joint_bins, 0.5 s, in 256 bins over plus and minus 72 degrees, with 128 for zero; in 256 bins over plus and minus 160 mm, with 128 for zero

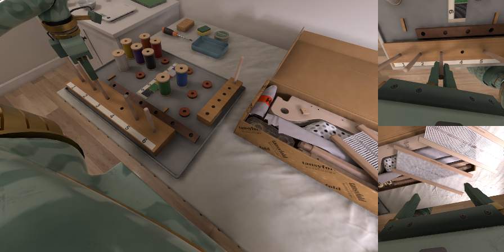R joints 152 -10 121 77 9 103 95, 537 -430 323, 0 0 -100, 0 -100 0, 110. L joints 124 108 -95 120 139 -131 44, 331 520 153, -2 1 -100, -28 -96 -1, 11. Torso joints 183. Base. Head 36 57. Camera 196 42 460, 44 32 -84, 59 -80 0

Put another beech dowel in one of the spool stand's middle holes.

128 128 128 128 128 128 128 255 128 128 126 128 125 131 126 0 128 128 128 128 128 128
